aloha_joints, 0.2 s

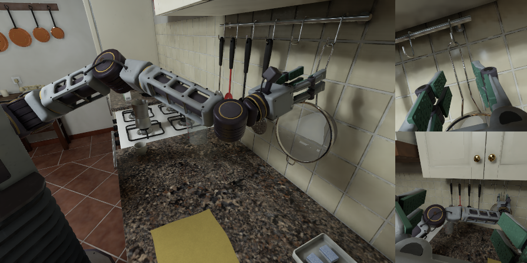R joints 84 15 -26 123 -111 75 51, 371 80 594, 39 92 -7, 87 -39 -31, 112. L joints 118 23 -139 57 -161 69 113, 888 437 418, 67 69 27, 71 -71 3, 47. Torso joints 328. Camera 801 -90 535, -32 81 -48, 94 35 -3
[2.064, 0.406, -2.422, 1.002, -2.804, 1.202, 1.968, 0.42, 1.462, 0.260, -0.460, 2.154, -1.943, 1.301, 0.885, 1.00, 0.328]

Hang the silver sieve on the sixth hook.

[2.134, 0.450, -2.372, 1.173, -2.704, 1.281, 1.897, 0.60, 1.462, 0.260, -0.460, 2.153, -1.944, 1.302, 0.884, 1.00, 0.328]
